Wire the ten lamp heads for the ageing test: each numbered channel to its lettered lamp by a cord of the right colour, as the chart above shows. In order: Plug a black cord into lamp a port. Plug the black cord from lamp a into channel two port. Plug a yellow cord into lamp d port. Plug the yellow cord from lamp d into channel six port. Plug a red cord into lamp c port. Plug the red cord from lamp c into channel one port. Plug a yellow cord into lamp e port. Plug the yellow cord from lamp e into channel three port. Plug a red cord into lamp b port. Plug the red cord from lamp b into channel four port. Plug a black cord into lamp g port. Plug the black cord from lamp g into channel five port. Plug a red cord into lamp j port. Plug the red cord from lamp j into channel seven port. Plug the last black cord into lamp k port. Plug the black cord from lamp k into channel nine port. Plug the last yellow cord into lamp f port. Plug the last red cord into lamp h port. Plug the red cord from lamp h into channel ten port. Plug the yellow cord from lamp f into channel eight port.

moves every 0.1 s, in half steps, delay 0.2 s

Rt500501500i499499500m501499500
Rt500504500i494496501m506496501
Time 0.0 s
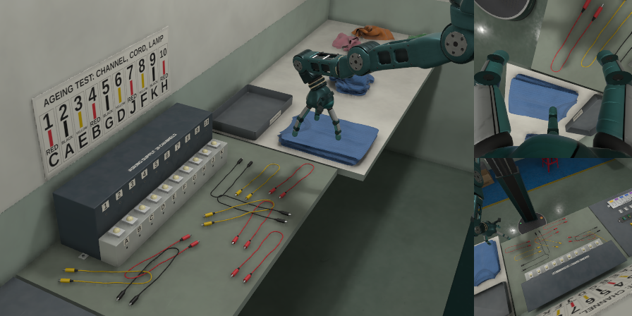C532 R576755706500600500420500561148t500416653i573542653m427542653e600673668

Rt500523506i480489505m520489505
Rt500529507i480489505m520489505
Rt500529505i480489503m520489503
Rt500533500i480489501m520489501
Rt500536494i480489500m520489500
Rt500536490i482490498m518490498
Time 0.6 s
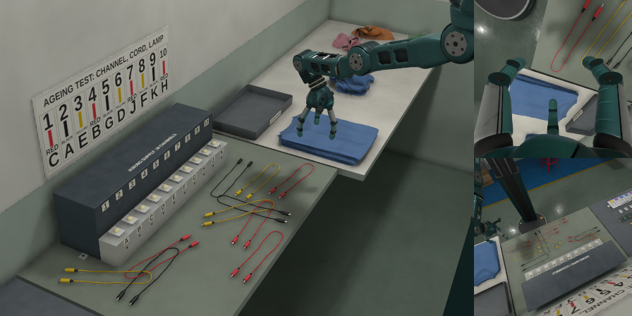C532 R576755706500600500420500561101t500445659i552530657m448530657e600673668

Rt500533485i487492497m513492497
Rt500530481i491495497m509495497
Rt500527477i493496496m507496496
Rt500522479
Rt500518481
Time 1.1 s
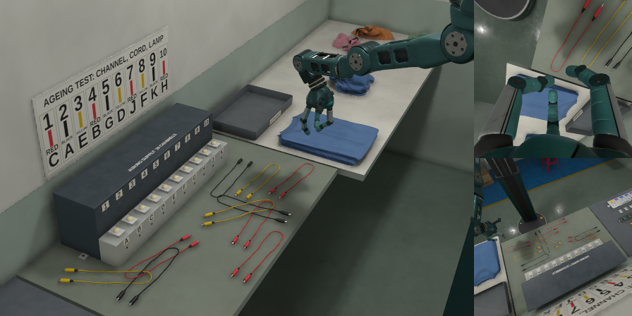C532 R576755706500600500420500561027t500499643i528516655m472516655e600673668

Rt500514479
Rt500509485i492495500m508495500
Rt500504491
Rt500501494
hold
